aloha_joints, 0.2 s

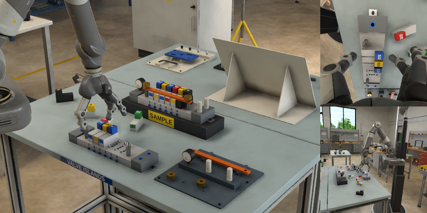R joints 11 29 26 135 -41 26 17, 423 85 101, 0 0 -100, 93 36 0, 93, tips 0 -61 176, 30 106 171, 0 55 178, -30 106 171. Torso joints 880. Base. Camera -142 -1549 938, 41 81 -42, 89 -46 -2
[0.185, 0.499, 0.452, 2.352, -0.709, 0.453, 0.294, 0.61, 0.000, -0.061, 0.176, 0.030, 0.106, 0.171, 0.000, 0.055, 0.178, -0.030, 0.106, 0.171, 0.880, 0.000, 0.000, 0.000]

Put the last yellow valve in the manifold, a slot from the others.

[0.189, 0.451, 0.531, 2.316, -0.634, 0.552, 0.349, 0.66, 0.000, -0.063, 0.176, 0.030, 0.122, 0.160, 0.000, 0.060, 0.178, -0.030, 0.122, 0.160, 0.881, 0.000, 0.000, 0.000]
